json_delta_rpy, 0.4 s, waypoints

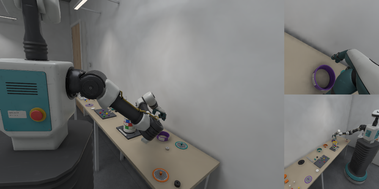R 412 -571 149, 1 0 -100, 38 -92 0, 96, tips 15 -12 123, 24 106 124, 6 106 125, -10 41 65, -21 39 59. Base. Camera -533 -301 609, 96 -14 -26, -12 -99 7

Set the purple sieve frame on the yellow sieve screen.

{"arm": {"position": {"x": -16.9, "y": -55.4, "z": -76.4}, "rotation": {"roll": -0.1, "pitch": 0.5, "yaw": -12.4}, "thumb": {"thumb_x": 0.1, "thumb_y": 0.0, "thumb_z": 0.1}, "index": {"index_x": -0.1, "index_y": 0.0, "index_z": 0.1}, "middle": {"middle_x": -0.1, "middle_y": 0.2, "middle_z": 0.0}, "ring": {"ring_x": 0.0, "ring_y": 0.1, "ring_z": -0.5}, "little": {"little_x": 0.8, "little_y": 0.1, "little_z": -0.3}}}
